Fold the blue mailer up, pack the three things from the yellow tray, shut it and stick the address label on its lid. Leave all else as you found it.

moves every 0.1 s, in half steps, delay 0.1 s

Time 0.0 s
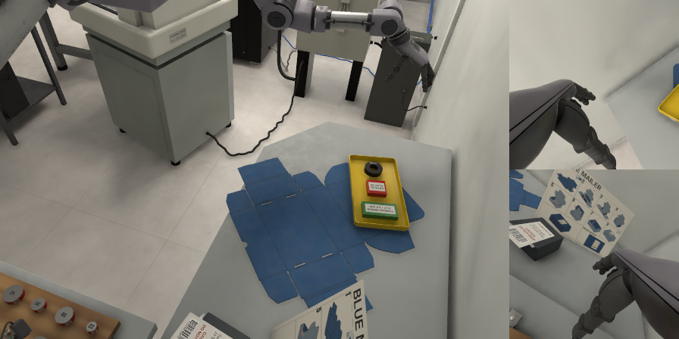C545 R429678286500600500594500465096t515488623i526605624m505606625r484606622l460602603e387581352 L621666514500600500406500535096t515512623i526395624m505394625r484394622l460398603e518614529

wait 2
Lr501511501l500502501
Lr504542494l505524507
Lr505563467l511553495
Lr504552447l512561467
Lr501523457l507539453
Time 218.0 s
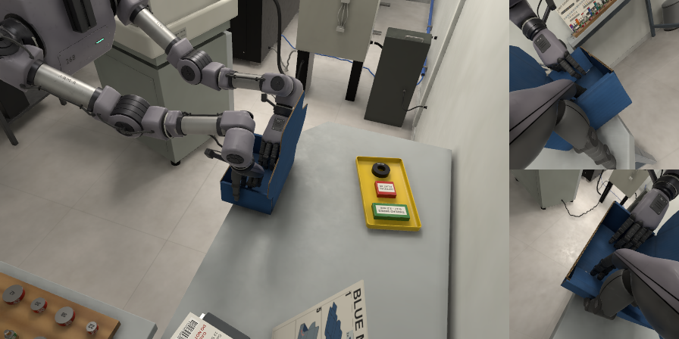C545 R489711437486595471539532586047t515528623i524590628m505590626r488543556l472540551e417658460 L513717486500600496541504591096t515512623i526394624m505395625r484394622l460398603e451666537

Ri501499500
Ri501499500 Lm500496502
R500504516i501499500
Rt503524492i501499500
Ri501499500 Lm500496502
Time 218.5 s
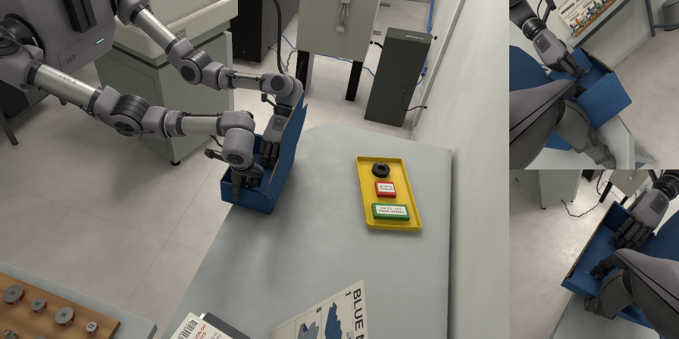C545 R489711437486595471539532586046t515528623i524589628m505590626r488543556l472540551e417658460 L514717486500600496540503591096t515512623i526394624m505394625r484394622l460398603e451666537

R501504519i501499500
Ri501499500
Ri501499500
R499504518499498502500i501499500 Lm500496501
R499506518496498503500i501499500m499499500
R501506519496500503500i501499500m499499500
R501506519496500503500t502522492i500495500m500498499
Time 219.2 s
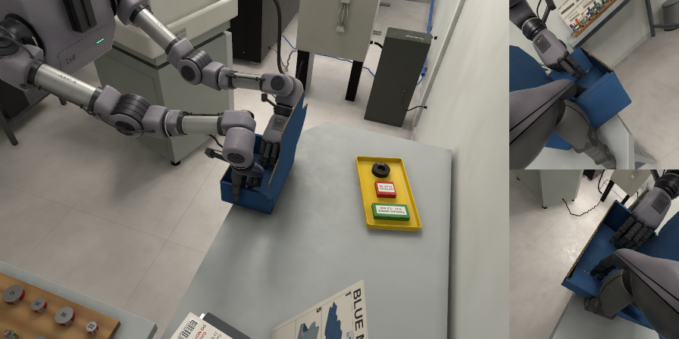C545 R489711437485594469538534586046t515528623i524589628m505590626r488543556l472540551e417658460 L514717486500600496541503591096t515512623i526394624m505394625r484394622l460398603e451666537

R499508518496498503500 Lm500496502
R499508518496498503500m500498500
R501508519495500502500
R501508519494500503500t502521493
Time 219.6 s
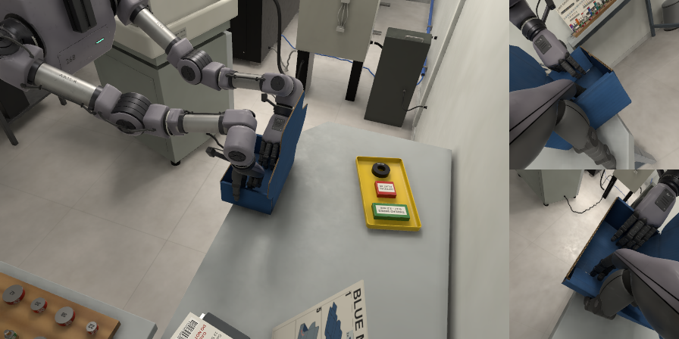C545 R489711436484593466538537585043t516529622i524587628m505588626r488543556l472540551e418657461 L514717486500600496540503591096t515512623i526394624m505394625r484394622l460398603e451666537

hold
Lm500495501
hold
hold
hold
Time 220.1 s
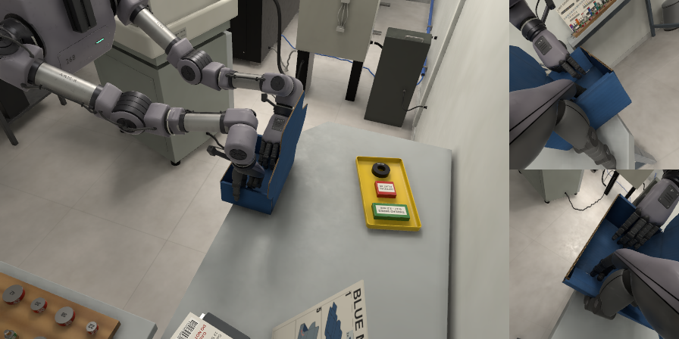C545 R489711436483592464538540584042t516530622i524587628m505588626r488543556l472540551e418657462 L514717486500600496540503591096t515512623i526394624m505394625r484394622l460398603e452666537

R498508520
hold
R499508518
hold
hold
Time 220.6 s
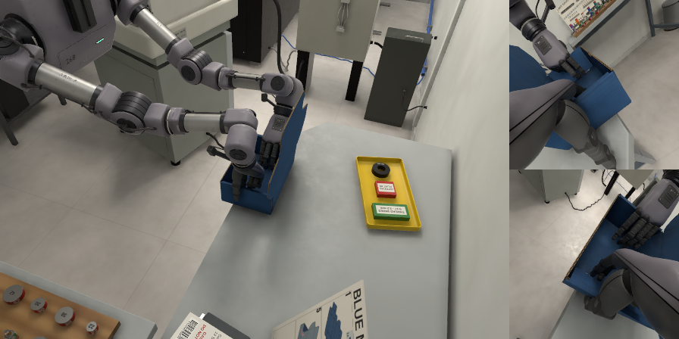C545 R489711436483592464538540584042t516530622i524587628m505588626r488543556l472540551e418657462 L514717486500600496540503591096t515512623i526394624m505393625r484394622l460398603e452666537

R498508517
hold
hold
R498506512496500503500
R497506510493500505500 Lm500496502
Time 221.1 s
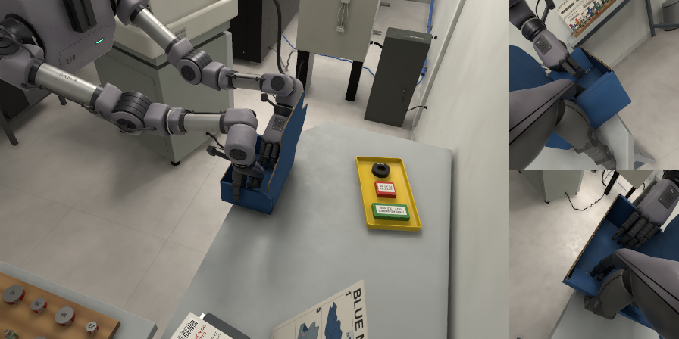C545 R489711436483592464538540583041t516531622i524587628m505588626r488543556l472540551e418657462 L514717486500600496540503591096t515512623i526394624m505393625r484394622l460398603e452666537

R495506509491498504500t501518494
R494506506491498504500t501523492i500491498m500493498
R494504506495500504500t501521493m500492498
R494504506499500502500i499490499 Lm500497502
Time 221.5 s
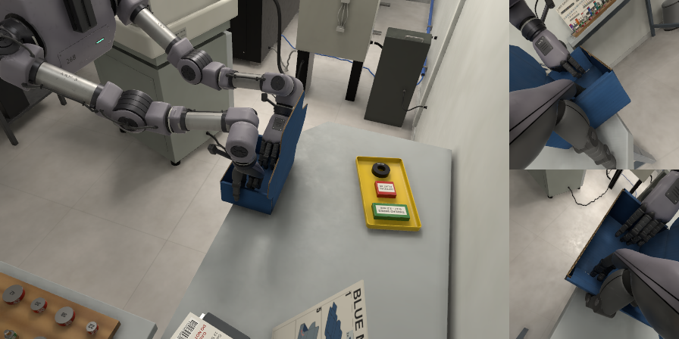C545 R489711435481589459536546581036t516535621i524586627m505587626r488543556l472540551e418656462 L514717486500600496540503591096t515512623i526394624m505392625r484394622l460398603e452666537

R494502506500500500500i500492500m500492499 Lm500498502
R494502506502500501500
hold
Lm500499502
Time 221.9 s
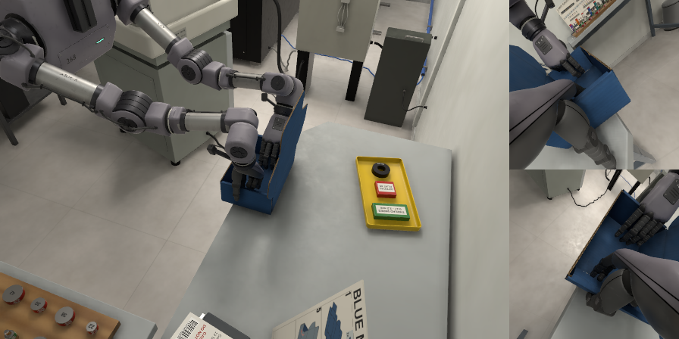C545 R489711434481590460537544582034t516537621i524584627m505586625r488543556l472540551e418657462 L514717487500600496540503591096t515512623i526394624m505392625r484394622l460398603e452666537

Rt502521493i499489499m500490499
Lm500500502
Rm500490498
hold
Rt503520491 Lm500500502
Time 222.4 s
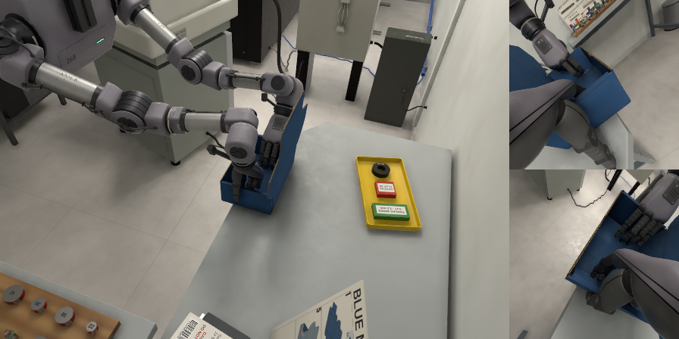C545 R489711434481590461537544582031t516538622i524583626m505585625r488543556l472540551e418656462 L514717486500600496540503591096t515512623i526394624m505392625r484394622l460398603e451666537

Ri500492499
Rm500493499
Lm500500502
R496506507500500500500t502518493i500494500m500494500 Lm500501502
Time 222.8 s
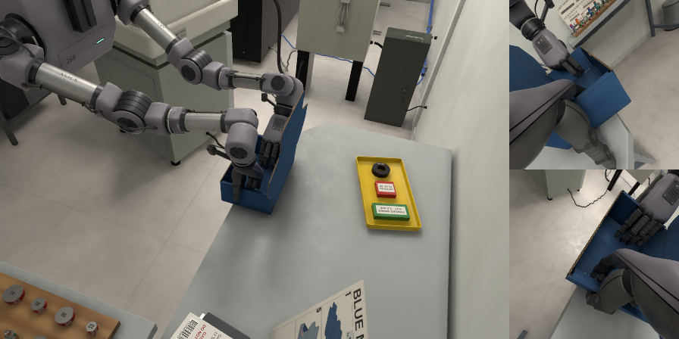C545 R489711434481590461537544582030t516538622i524582626m505584625r488543556l472540551e418656462 L514717486500600496540503591096t515512623i526394624m505393625r484394622l460398603e451666537

R496502507512500495500t502514495i500496500m500496500
R496500507524500490500t501511497i500499500m500499500
R494498506530500487500t501508498i501503500m500504500
R494498506530500487500t501506498i501506500m500507500
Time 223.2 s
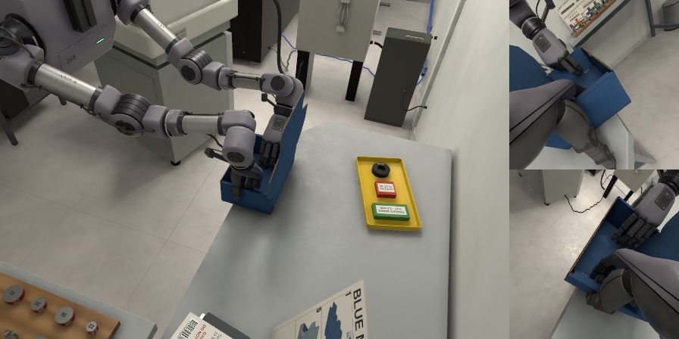C545 R489710435485594469538535586029t516537623i523580626m505581625r488544555l472540551e417658459 L514717486500600496540503591096t515512623i526394624m505393625r484394622l460398603e451666537

R496502507512500495500t501504499i501505500m500506501 Lm500501502
R499508511493500505500m500504500
R500512513484500509500t501509497i500498500m500500501r500499501 Lm500501502
R498512512481500510500t502518493i500493500m500495499
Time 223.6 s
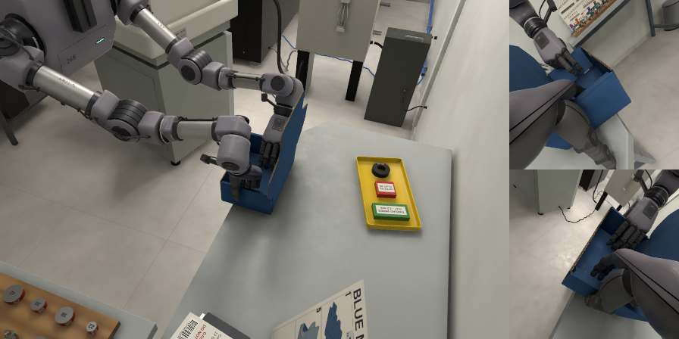C545 R489710435489597477539525588040t516533624i524587626m505589625r488544555l472540551e416660457 L514717486500600496540503591096t515512623i526394624m505393625r484394622l460398603e451666537

R498512512481500510500t503527489i499488500m500490499 Lm500502503
R497512514482500508500t503528488m500491498
R499514518485500507500t503527489i500492499m500492499
R500514521485500507500t502521493i500497500m500497500
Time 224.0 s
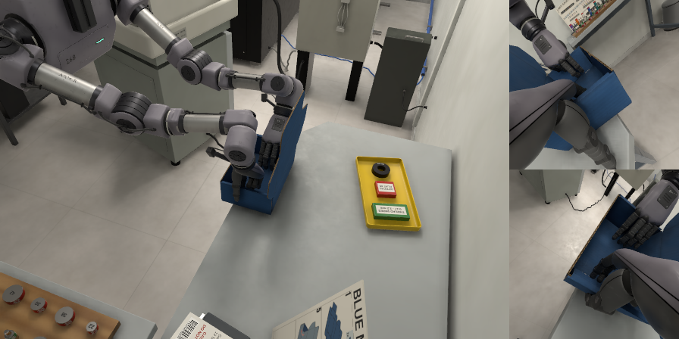C545 R489711435483591463537540583031t516536623i524581626m505583624r488543556l472540551e418657461 L513717486500600496541503591096t515512623i526394624m505395625r484394622l460398603e451666536

R498514520488500505500t501515496i500499500m500500501r500500499
Rt500513497i501500500m500501501 Lm500498502
Rt500512497 Lm500497502
Rt500512497i500501500m500501501 Lm500497502
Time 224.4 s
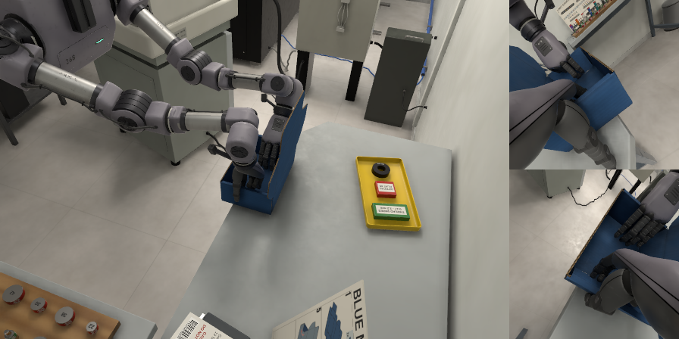C545 R489711435481589459537545581033t516534623i524581626m505584624r488543556l472540551e418656462 L513717485500600496541504591096t515512623i526394624m505396625r484394622l460398603e451666536

Rt500515496i500499500m500499500r500500501 Lm500496502
Rt501524492i500493500m500494500
Rt502529489i499490500m500491499
Lm500496502
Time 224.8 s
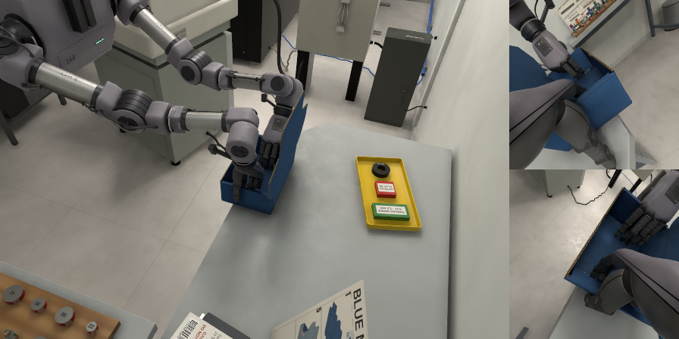C545 R489711435481589458537546581035t516534623i524582625m505585625r488543556l472540551e419656463 L513717486500600496541504591096t515512623i526394624m505395625r484394622l460398603e451666537

Ri499491499 Lm500495502
Rr500500499
hold
Lm500495502
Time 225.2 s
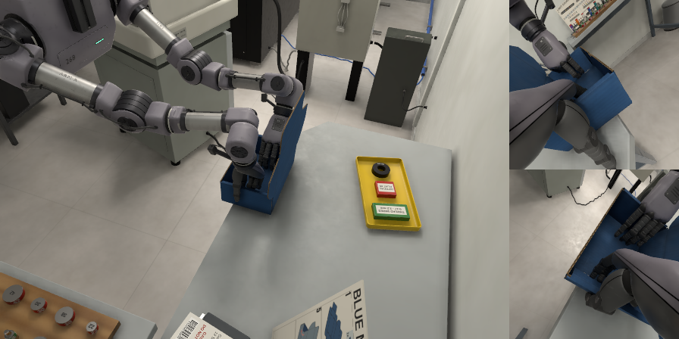C545 R489711434481589459537545581031t516536622i524580626m505583625r488543556l472540551e418656462 L513717486500600496541503591096t515512623i526394624m505395625r484394622l460398603e451666537

Lm500494502
hold
hold
R497510521 Lm500494501
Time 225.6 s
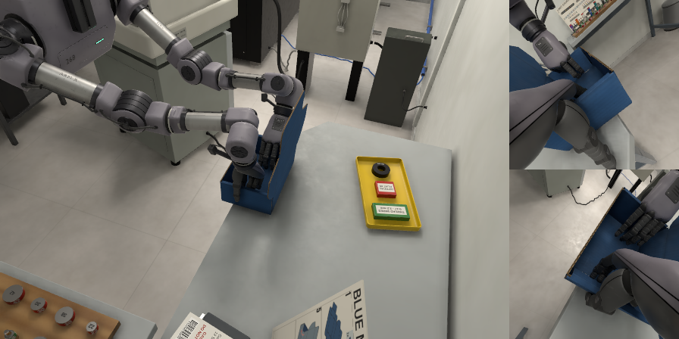C545 R489711434481589459537545581030t516536622i523580625m505583625r488543555l472540551e418656463 L514717486500600496541504591096t515512623i526394624m505395626r484394622l460398603e452666537

R497508519497500505500
R496508516 Lm500493501
R495506513498500504500 Lm500494501
R495506513
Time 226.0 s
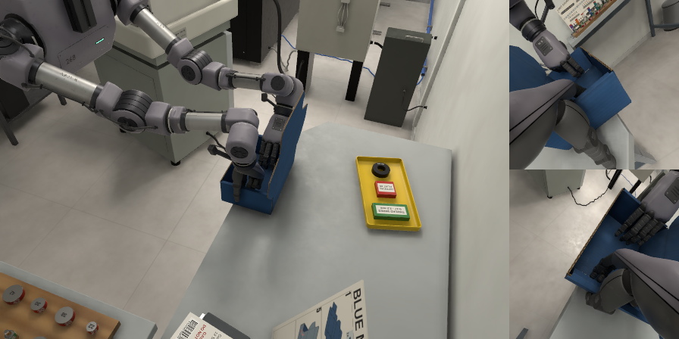C545 R489711434481589459537545582029t516537622i523580625m505583625r488543555l472540551e418656462 L514717486500600496541503591096t515512623i526394624m505393626r484394622l460398603e452666537

R494504511498500504500
R494504511
R495504509499500502500 Lm500496501
hold
